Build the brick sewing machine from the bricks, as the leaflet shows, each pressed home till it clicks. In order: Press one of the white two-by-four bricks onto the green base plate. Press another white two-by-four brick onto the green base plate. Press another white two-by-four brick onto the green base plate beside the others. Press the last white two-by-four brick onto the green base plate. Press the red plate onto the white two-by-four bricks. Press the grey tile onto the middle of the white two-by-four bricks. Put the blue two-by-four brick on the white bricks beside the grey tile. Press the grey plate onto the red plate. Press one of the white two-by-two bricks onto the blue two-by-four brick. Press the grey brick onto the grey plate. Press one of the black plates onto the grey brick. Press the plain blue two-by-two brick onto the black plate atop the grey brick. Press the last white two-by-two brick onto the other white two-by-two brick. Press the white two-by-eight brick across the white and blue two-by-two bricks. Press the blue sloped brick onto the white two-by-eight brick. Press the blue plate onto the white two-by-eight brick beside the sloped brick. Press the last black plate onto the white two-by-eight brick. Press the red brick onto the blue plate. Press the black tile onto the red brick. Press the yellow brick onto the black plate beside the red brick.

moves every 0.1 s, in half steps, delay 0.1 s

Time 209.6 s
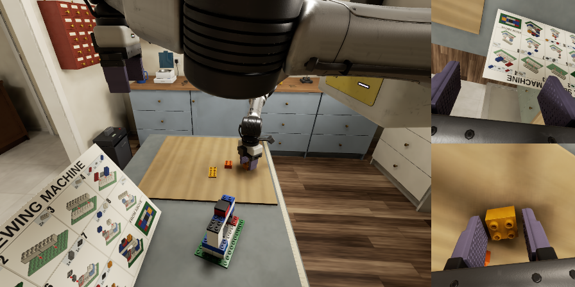C530 R533633431500600500554500416044e557567507 L450531366500600500503500400094e503503307

R500504500
hold
R500500500500502500460
R500500500500502500460
R500500500500500500460
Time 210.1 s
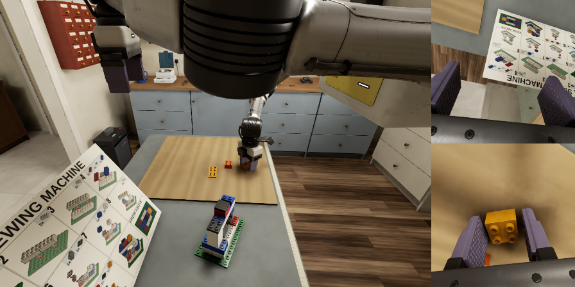C530 R533634431500600500554500416044e557568507 L450531366500600500503500400094e503503307

hold
R500500500500500500460
R500500500500500500467
hold
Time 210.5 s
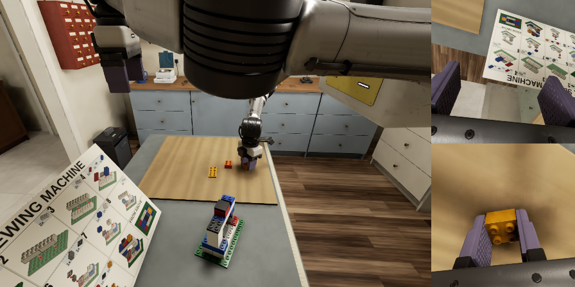C530 R533634431500600500554500416031e557568507 L450531366500600500503500400094e503503307

hold
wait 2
R497486492
R491472479500502500500
R483458460500508500500
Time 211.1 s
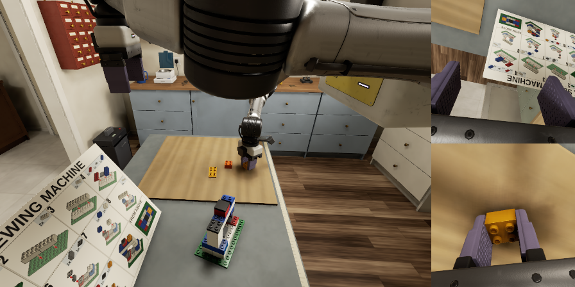C530 R532632430500600500554500416030e557568506 L450531366500600500503500400094e503503307

R477450440500514500500
R470442423500522500500
R467438413500528500500
R465438408500530500500e441528414
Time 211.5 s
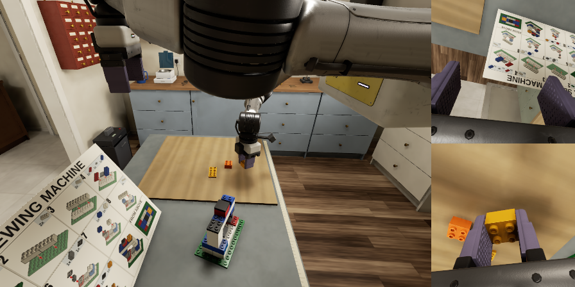C530 R527621417500600500543500410030e550572498 L450531366500600500503500400094e503503307

R465442408500532500500
R464444406500532500500e436510405
R464446406500532500500e420484409
R462448404500532500500e409460412
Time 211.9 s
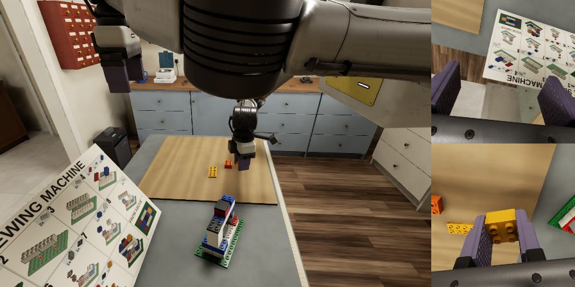C530 R520609397500600500520500402030e538577479 L450531366500600500503500400094e503503307

R462450404500530500500e409444412
R464454402500530500500e414436410
R462456400498532500500e432444408
R462460400498532500500e450450403
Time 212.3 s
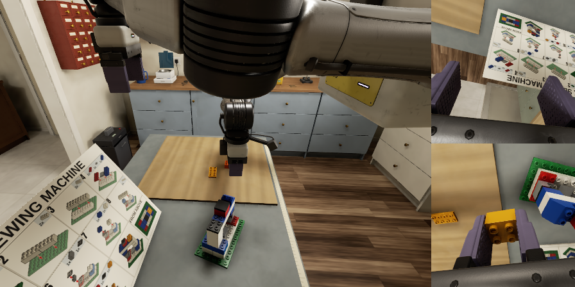C530 R513600379500600501501501400030e519566459 L450531366500600500503500400094e503503307

R461466398500532500500e462454400
R461474396500532500500e477466396
R461484396498530500500e493480396
R464506400498526502500
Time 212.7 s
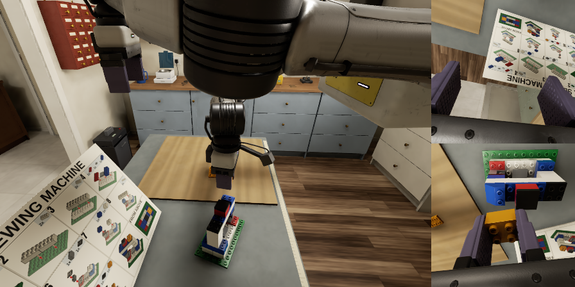C530 R504592355501600501474501403030e511557438 L450531366500600500503500400094e503503307

R465530412498522502500
R477552440498514502500
R488562471
R497556492
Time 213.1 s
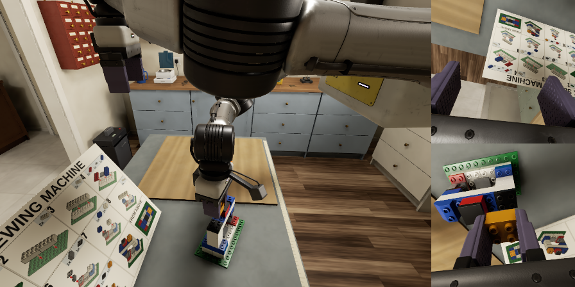C530 R498599338500600500461500408030e513556419 L450531366500600500503500400094e503503307

R500540500500500500500
R498520500
hold
hold
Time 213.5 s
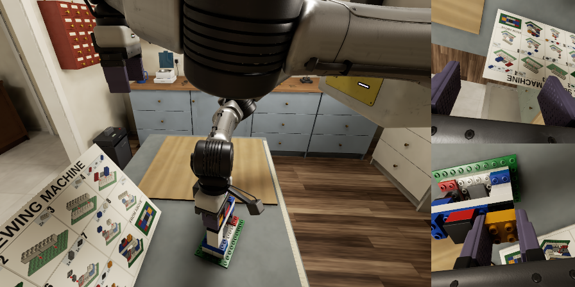C530 R497606338500600500461500408030e516559417 L450531366500600500503500400094e503503307

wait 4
R502508500
R502514502
R502512500
R498506500
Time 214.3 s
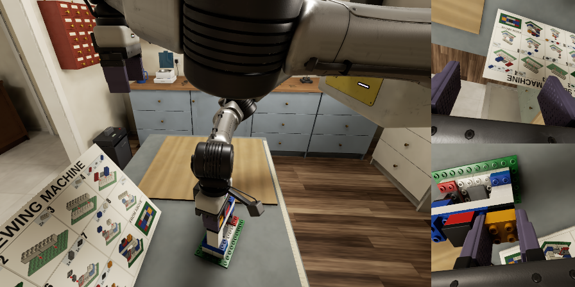C530 R498608338500600500461500408030e516560417 L450531366500600500503500400094e503503307

R496502500
R496502502
R498502500
R502500496
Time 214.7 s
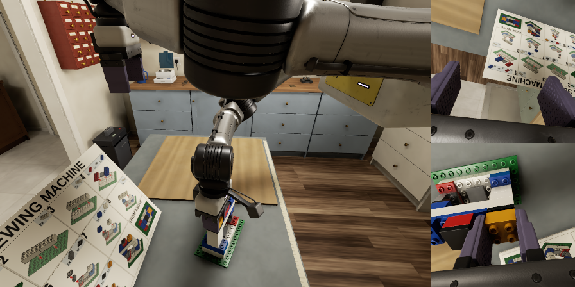C530 R497608338500600500461500408030e516560418 L450531366500600500503500400094e503503307

R504500500
R504500502
R500500504
R494500503
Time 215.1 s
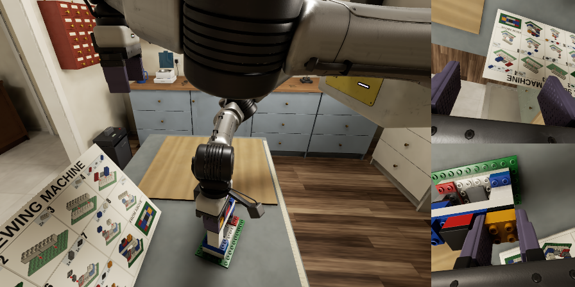C530 R498609338500600500461500408030e517560418 L450531366500600500503500400094e503503307

R496502500
R500506498
R502510498
R502514498
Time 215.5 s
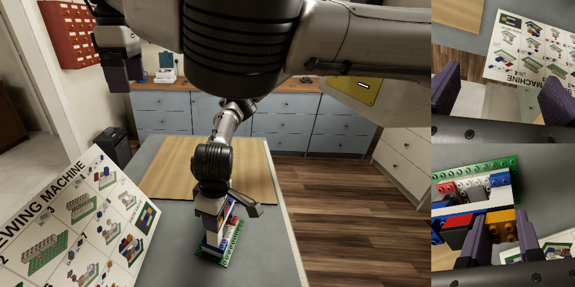C530 R497609338500600500461500408030e517560417 L450531366500600500503500400094e503503307

R502514500
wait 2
R502504500
R500502500500500500510
R500500500500500500509e494494501
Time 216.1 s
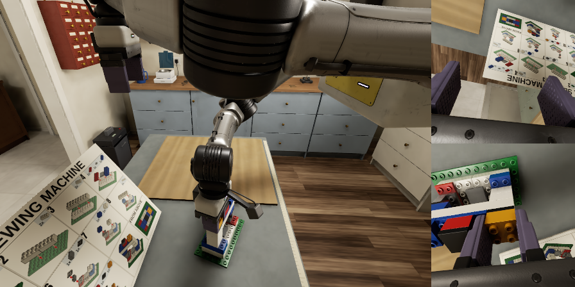C530 R497609338500600500461500408030e517560417 L450531366500600500503500400094e503503307

hold
hold
hold
hold
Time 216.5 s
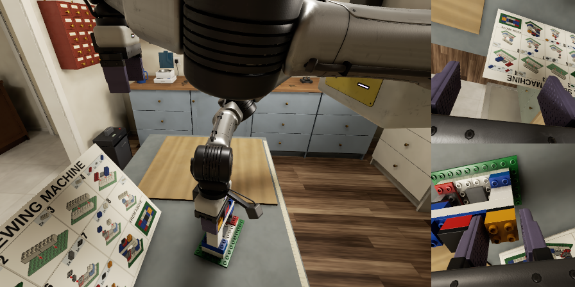C530 R497609338500600500461500408040e516560417 L450531366500600500503500400094e503503307

hold
hold
R500484500
R500466500
R500444502
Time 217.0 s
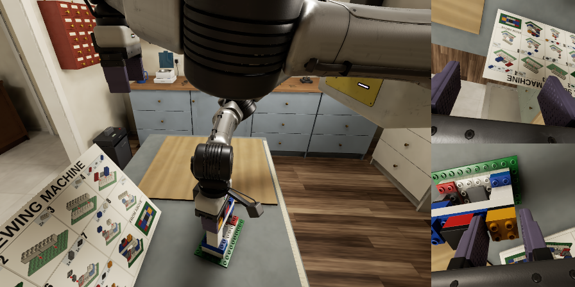C530 R497607338500600500461500408039e516559418 L450531366500600500503500400094e503503307

R507430507
R526428529
R546440551
R560462565e484494568
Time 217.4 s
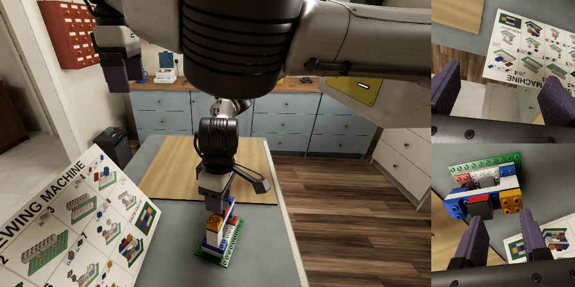C530 R501593342500600500461500408039e513556421 L450531366500600500503500400094e503503307

R563484569e483490573
R554504562e494502563
R544520549e506516548
R530524529
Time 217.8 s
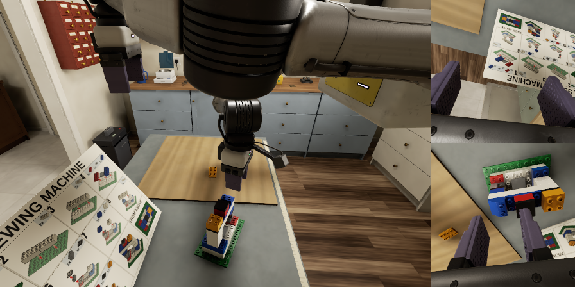C530 R512590354499600500461500408039e510556435 L450531366500600500503500400094e503503307

R516524514
R505514505
R502506502
hold
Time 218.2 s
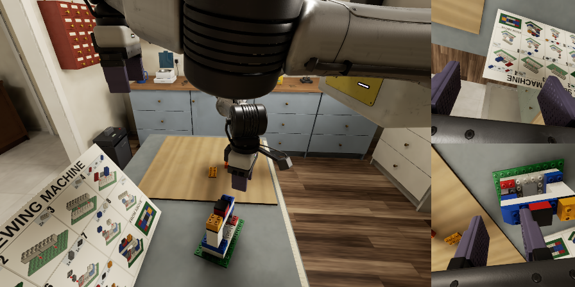C530 R516594359500600500461500408039e512559439 L450531366500600500503500400094e503503307

hold
hold
hold
hold
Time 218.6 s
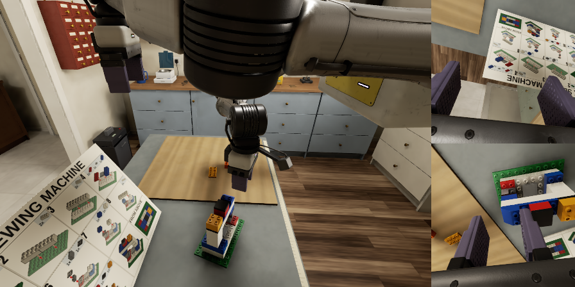C530 R516594358500600500461500408039e512559439 L450531366500600500503500400094e503503307

hold
hold
hold
hold
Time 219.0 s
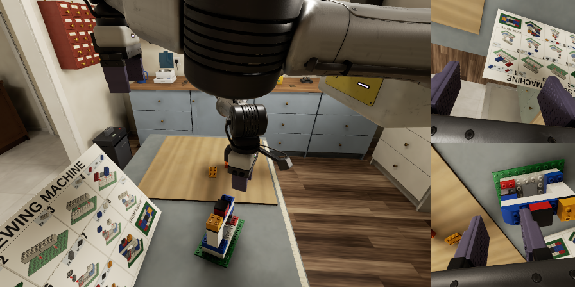C530 R516594358500600500461500408039e512559439 L450531366500600500503500400094e503503307

done
